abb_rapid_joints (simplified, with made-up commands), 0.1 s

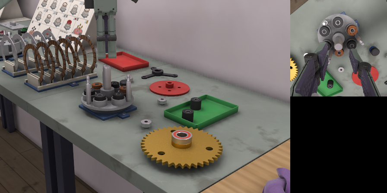R joints -16 110 67 111 63 102 -56, 519 -285 163, 0 -1 -100, 71 70 0, 40. Torso joints 581. Base. Camera -193 -908 417, 76 53 -38, 58 -81 1
MoveAbsJ [-16.4,109.8,67.3,110.7,63.1,102.4,-56.0], v10, fine, tool0;
g_MoveTo 39.8;
Set_torso [581.3];
Set_base [0.0,0.0,0.0];

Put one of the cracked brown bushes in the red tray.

MoveAbsJ [-16.0,108.1,66.6,110.9,64.2,104.1,-46.7], v80, fine, tool0;
g_MoveTo 32.8;
Set_base [0.1,0.0,0.0];
